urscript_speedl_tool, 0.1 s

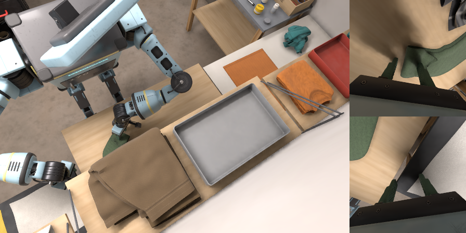R -361 1129 110, 0 100 0, -22 0 -98, 59. L -161 1209 349, -9 98 -19, -40 -21 -89, 52. Base. Camera 1988, 10 93 35, 99 -10 0

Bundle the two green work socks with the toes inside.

speedl(in_tool([0.000, 0.000, 0.000, 0.00, 0.00, 0.00]), a=5) # right
rq_move(119) # right
speedl(in_tool([0.000, 0.000, 0.000, 0.00, 0.00, 0.00]), a=5) # left
rq_move(135) # left
set_base([0.000, 0.000, 0.00])
